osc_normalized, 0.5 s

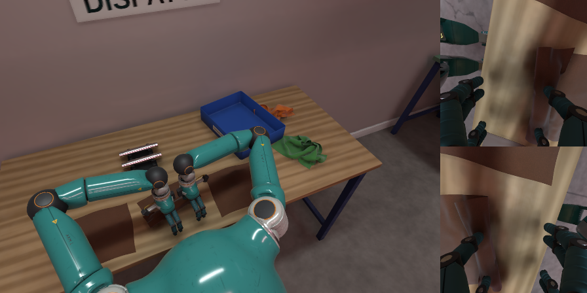R 346 -111 52, -10 -1 -100, -99 -9 10, 101, tips 0 -60 145, 12 58 146, -12 58 147. L 339 -10 53, -11 -1 -99, 99 9 -11, 100, tips 0 59 145, 12 -58 146, -12 -58 146. Base. Camera -181 104 977, 58 -37 -72, -53 -85 1

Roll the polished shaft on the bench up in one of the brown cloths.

[-0.013, -0.002, 0.000, 0.000, 0.000, 0.000, -0.56, 0.000, 0.007, 0.000, 0.000, 0.000, 0.000, 0.000, 0.000, 0.000, -0.010, -0.001, 0.000, 0.000, 0.000, 0.000, -0.58, 0.000, 0.000, 0.000, 0.000, 0.000, 0.000, 0.000, 0.000, 0.000, 0.000, 0.000, 0.000]
